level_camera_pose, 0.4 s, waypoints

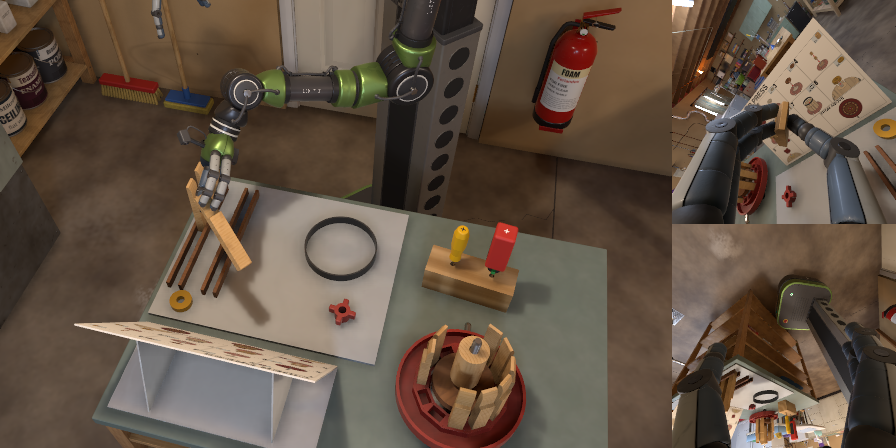R -395 1003 1430, 29 95 -11, 67 -12 73, 126, tips 0 -75 146, 12 74 147, -12 74 147. L -244 950 770, -10 22 -97, -53 81 24, 6, tips 0 10 145, 12 -13 146, -12 -12 146. Base. Camera 1233, 0 80 60, 100 0 0
R401751608529595489567488573126t500500500i500500500m500500500 L439737443490522403447581524006t500500500i500500500m500500500 B500500500

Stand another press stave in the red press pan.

L455739434471515405502599515000t500489495i500509496m500509496
